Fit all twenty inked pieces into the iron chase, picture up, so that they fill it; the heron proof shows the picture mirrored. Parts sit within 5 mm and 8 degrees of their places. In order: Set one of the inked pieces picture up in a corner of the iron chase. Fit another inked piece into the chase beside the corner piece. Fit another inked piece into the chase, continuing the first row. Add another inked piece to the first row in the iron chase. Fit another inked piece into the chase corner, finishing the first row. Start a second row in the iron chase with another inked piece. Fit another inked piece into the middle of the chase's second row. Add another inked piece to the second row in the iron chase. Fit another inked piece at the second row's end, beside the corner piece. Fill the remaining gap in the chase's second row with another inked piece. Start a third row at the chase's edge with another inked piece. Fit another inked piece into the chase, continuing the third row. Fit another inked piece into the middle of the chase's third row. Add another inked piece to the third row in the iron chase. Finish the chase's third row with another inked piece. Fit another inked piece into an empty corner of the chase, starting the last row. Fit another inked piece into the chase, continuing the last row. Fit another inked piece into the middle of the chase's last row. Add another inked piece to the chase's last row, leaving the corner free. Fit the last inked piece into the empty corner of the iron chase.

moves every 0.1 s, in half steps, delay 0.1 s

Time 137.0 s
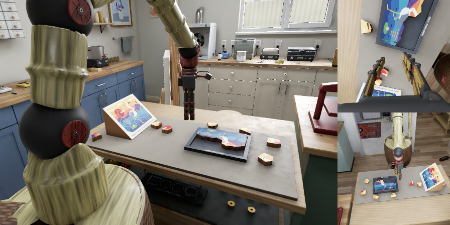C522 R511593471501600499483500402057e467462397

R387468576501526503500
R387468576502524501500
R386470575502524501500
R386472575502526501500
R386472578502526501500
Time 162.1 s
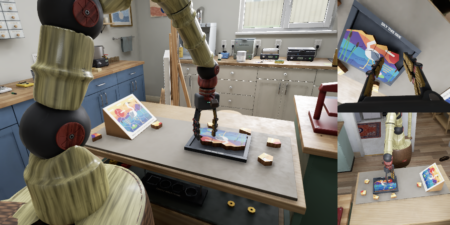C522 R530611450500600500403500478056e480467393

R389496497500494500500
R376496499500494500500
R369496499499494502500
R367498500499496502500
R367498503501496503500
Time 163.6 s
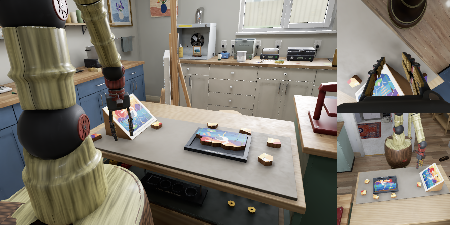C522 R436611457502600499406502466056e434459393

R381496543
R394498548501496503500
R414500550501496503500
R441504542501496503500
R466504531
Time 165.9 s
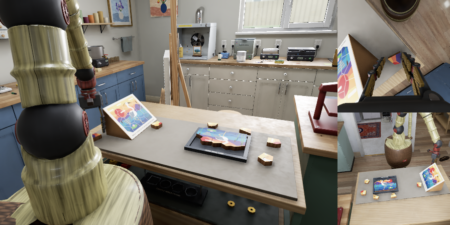C522 R407615471501600499408500461056e422466404

R501510498
R502504497
hold
R502498497
R501496498500500500480
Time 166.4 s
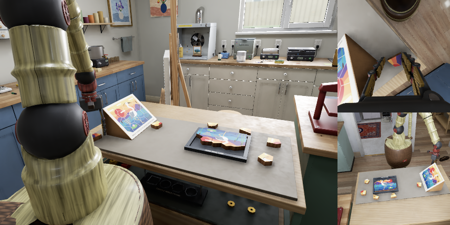C522 R407618471501600500408500461056e422467405

hold
hold
hold
hold
hold
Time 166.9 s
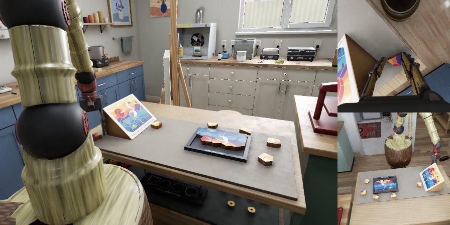C522 R407618471501600500408500461047e422467405

hold
hold
hold
hold
hold
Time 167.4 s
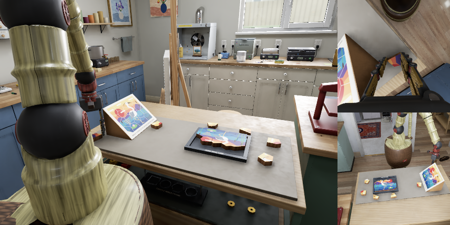C522 R407618471501600500408500461044e422467405

hold
R506486494500504500500
R513474489500510500500
R534458480502524501500
R556450470502540501500
R585454456500560500500
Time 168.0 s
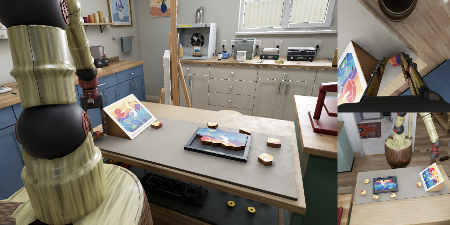C522 R411612469500600500404500472044e424464402

R606464448497576501500
R622480448497588501500
R630492450498594499500
R634500455499598497500
R636500460499598497500
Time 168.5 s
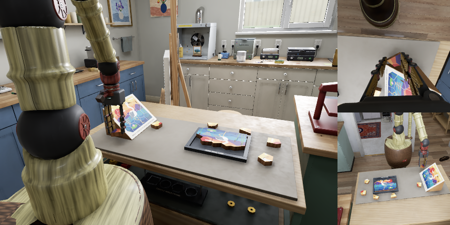C522 R442607456499600500413499549044e439456389

R637496470499598497500
R638498475499598497500
R641498484499598497500
R641498491499598497500
R642498498498598499500
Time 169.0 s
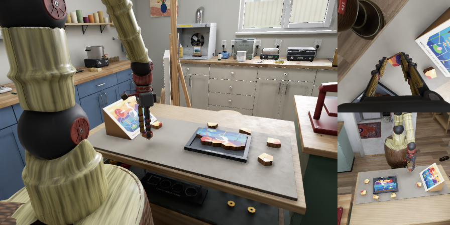C522 R476607451499600500479500598044e453456387

R642496505499598497500
R642498510499596497500
R638498517499594497500
R626500521499586497500
R607500522499574497500
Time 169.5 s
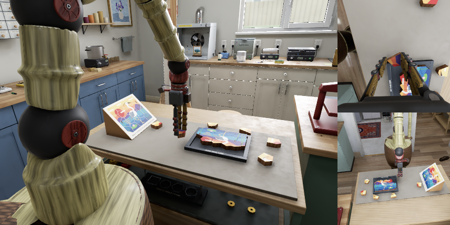C522 R507607453499600499551501586044e467461390

R578502517499552497500
R550504513502534497500
R522504506502518497500
R508502502
hold
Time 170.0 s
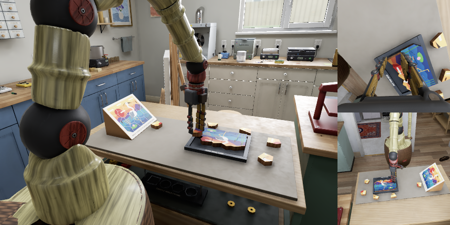C522 R523608456500600500578500562044e476466394

hold
hold
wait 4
R494496499
hold
R494496499
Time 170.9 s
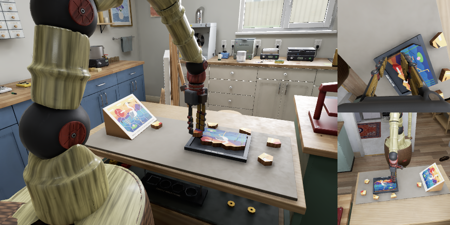C522 R522608457500600500578500563044e476466395

hold
hold
hold
R498498499
R498502499
R498508499
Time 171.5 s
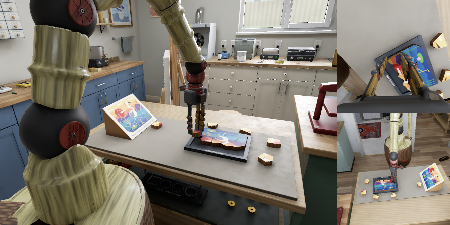C522 R522609457500600500578500563044e476466395

R498510499
R499508497
R499506497500500500500
R500506496
R502506497
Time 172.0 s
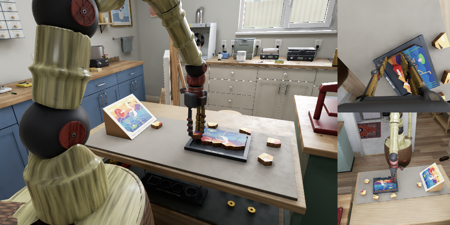C522 R522612457500600500578500563044e477468396

R504504498
R501504498
R498504499
R497504498
R497504498
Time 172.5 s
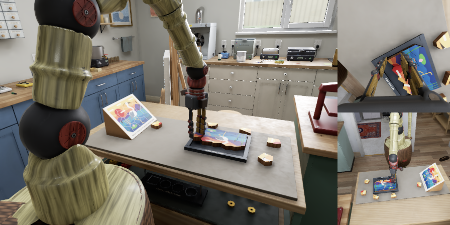C522 R523614457500600500578500563044e478469397

hold
hold
hold
R498496499500500500515
hold
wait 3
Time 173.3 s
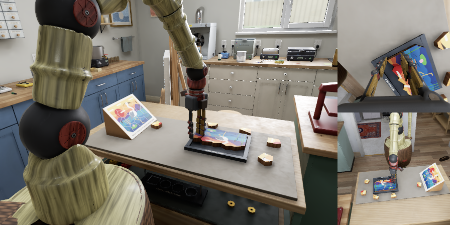C522 R523615457500600499578501563045e478470397

hold
hold
hold
R499490497500500500497
R501482498
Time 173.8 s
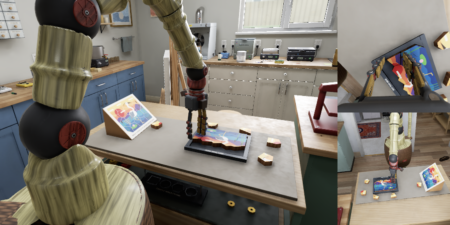C522 R523614457500600499578501563059e478470397

R514478496500498500500
R530480492500496500500
R560488488500492500500
R589494486500488500500
R614496482500486500500
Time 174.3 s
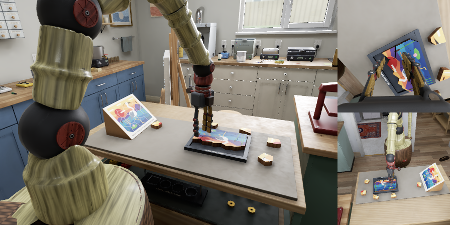C522 R534611455499600499575501567056e484471396

R627496478501484498500
R633496477501482498500
R636496476499482497500
R637496477499482497500
R636496479499482497500
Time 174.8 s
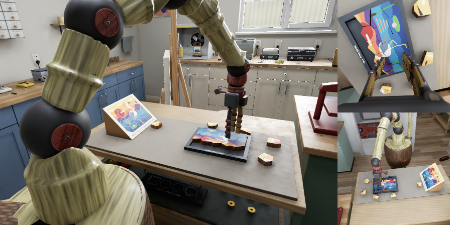C522 R568611450499600499564501577056e501481395

R635496478501482498500
R632496479501484498500
R620498479501486498500
R604500483499486497500
R574502487500490496500
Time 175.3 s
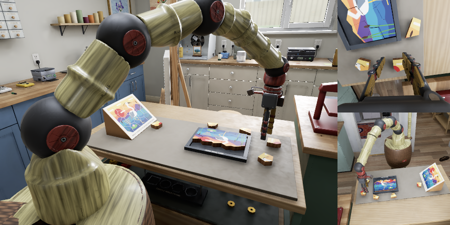C522 R598612445498600500554501584056e516495394

R546502492500494496500
R519502495
R505502499501498498500
hold
hold
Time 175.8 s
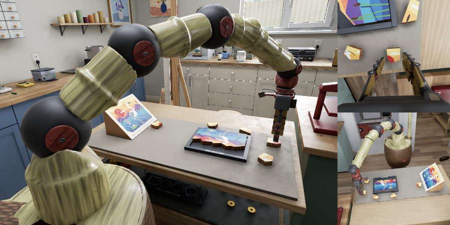C522 R607613444499600500550501587056e523503393

hold
R497506498
R497514498
R497518498
R498514499
R498508499
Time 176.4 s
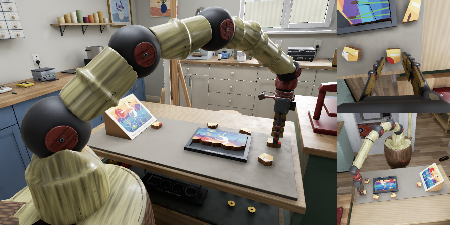C522 R607617444500600500550501587056e523505394

R497504498
hold
hold
hold
R498496496500500500480
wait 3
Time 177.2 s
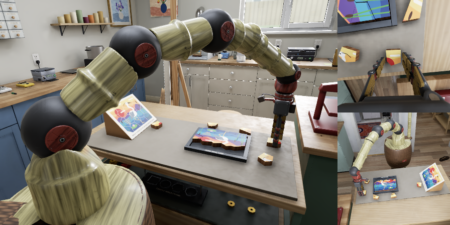C522 R607618444500600500550501587056e524506394

hold
hold
hold
hold
hold
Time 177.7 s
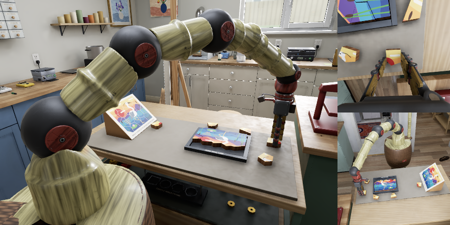C522 R607618444500600500550501587045e524506394

hold
hold
hold
R494484499500498500500
R485472498500494500500
R463456500500482500500
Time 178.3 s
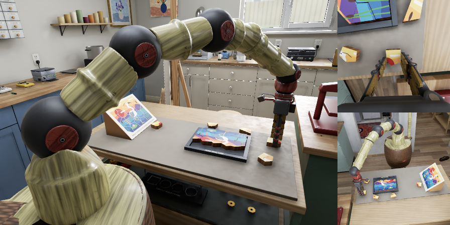C522 R606616444500600500548501587044e523504394

R440450500500468500500
R412452501500454500500
R392462500500442500500
R377480501499432502500
R372488503499428502500
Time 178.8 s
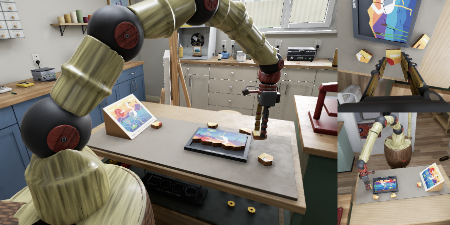C522 R587607444501600500515500599044e512488392

R369496504499428502500
R369498504499428502500
R370498502499428502500
R370496502499428502500
R370496502499428502500
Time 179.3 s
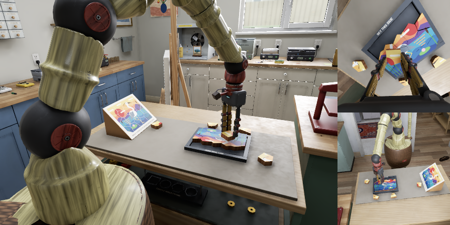C522 R555607446501600500453501588044e494473391

R372496503499428502500
R383500503499434502500
R400500503501444503500
R427504500501460503500
R453502501501474503500
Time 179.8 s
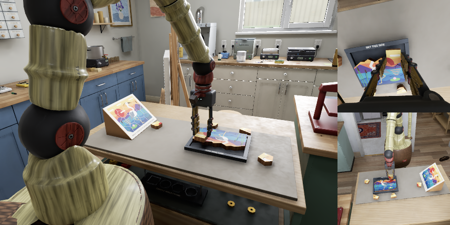C522 R525607446500600500412501548044e477464389

R477502501499488502500
R491502500
R497502498
hold
hold
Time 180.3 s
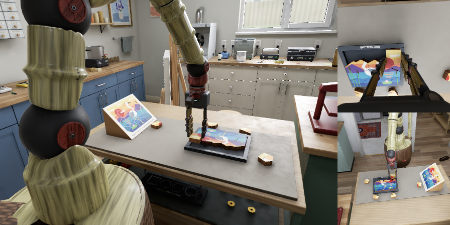C522 R522609447500600499410500543044e476464389

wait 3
R498500499
R498506499
R498510499
R498510499
R498506499
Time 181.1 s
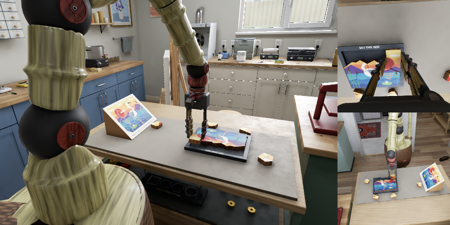C522 R522611447500600499410500543044e476465391

R500506500
R501504503
R501504503
R500504500
R498504499
